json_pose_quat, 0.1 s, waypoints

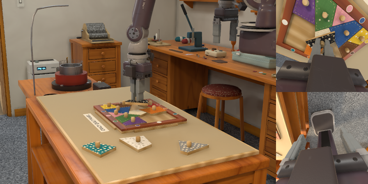R 349 -27 1103, 0 0 -100, 0 -100 0, 94. L 383 403 930, -1 1 -100, 99 13 -1, 13. Base. Camera -590 1209 1281, 74 -62 -26, -64 -77 0
{"right": {"position": [0.349, -0.027, 1.103], "rotation": [0.001, 1.000, 0.000, -0.001], "gripper": 0.094}, "left": {"position": [0.383, 0.403, 0.930], "rotation": [0.006, -0.658, -0.753, 0.001], "gripper": 0.013}, "base": [0.000, 0.000, 0.000]}

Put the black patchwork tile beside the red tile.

{"right": {"position": [0.348, -0.026, 1.103], "rotation": [0.000, 1.000, 0.000, 0.000]}, "left": {"position": [0.424, 0.360, 0.928], "rotation": [0.002, -0.586, -0.810, -0.002], "gripper": 0.000}}
